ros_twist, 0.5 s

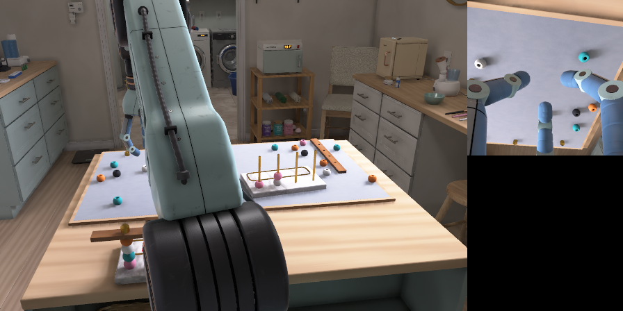R 573 -260 160, 0 0 -100, 85 53 0, 40, tips 0 -28 147, 25 14 147, -24 14 147. Base. Camera -260 193 516, 69 -61 -38, -67 -74 -1

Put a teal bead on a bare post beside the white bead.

twist: {linear: {x: 0.081, y: 0.128, z: -0.137}, angular: {x: 0.00, y: 0.00, z: 0.00}}
gripper: {position: 0.040}
thumb: {thumb_x: 0.000, thumb_y: 0.000, thumb_z: 0.000}
index: {index_x: 0.000, index_y: 0.000, index_z: 0.000}
middle: {middle_x: 0.000, middle_y: 0.000, middle_z: 0.000}
cmd_vel: {linear: {x: 0.000, y: 0.000}, angular: {z: 0.000}}
